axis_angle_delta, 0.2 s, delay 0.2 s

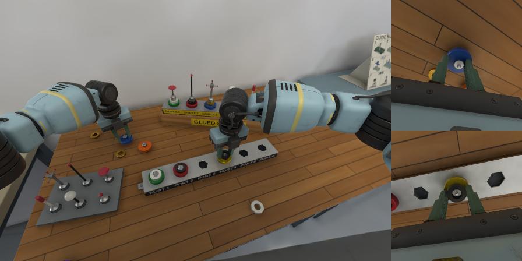R 492 -163 62, 0 -1 -100, 21 -98 1, 36. L 654 221 35, 0 -2 -100, 44 -90 2, 32. Base. Head -8 45. Camera 167 -12 519, 70 -10 -71, -14 -99 0

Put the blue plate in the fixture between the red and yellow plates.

right position: 0.0 0.0 -0.7; gripper: 5.2
left position: 0.0 0.0 -0.1; rotation: 0.92 -0.20 -0.35 0.1; gripper: 0.0
